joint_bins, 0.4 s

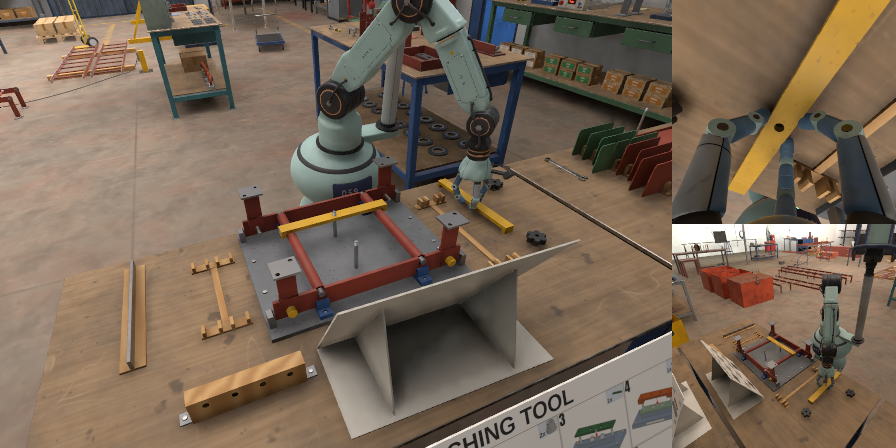R joints -35 29 116 -6 28 126, 347 262 21, 1 4 -100, 6 -100 -4, 32, tips 0 -26 149, 18 14 144, -18 14 145. Torso joints 279. Base. Camera 1143 -460 676, -76 28 -58, 37 93 -4

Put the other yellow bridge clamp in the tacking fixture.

127 111 127 132 145 117 30 128 128 128 128 128 128 128 128 128 128 128 128 128
